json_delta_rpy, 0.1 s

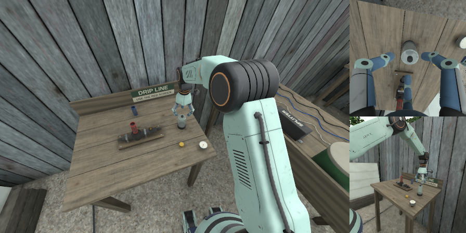R 568 100 141, 0 1 -100, -99 13 0, 67, tips 0 -41 147, 36 21 147, -36 21 146. Base. Camera 50 202 700, 65 -7 -76, -10 -99 0

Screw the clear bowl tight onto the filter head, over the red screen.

{"arm": {"position": {"x": -4.0, "y": 0.4, "z": -4.9}, "grip": 0.42, "thumb": {"thumb_x": 0.0, "thumb_y": 3.0, "thumb_z": -1.0}, "index": {"index_x": -5.0, "index_y": -2.0, "index_z": -1.0}, "middle": {"middle_x": 4.0, "middle_y": -3.0, "middle_z": -1.0}}}
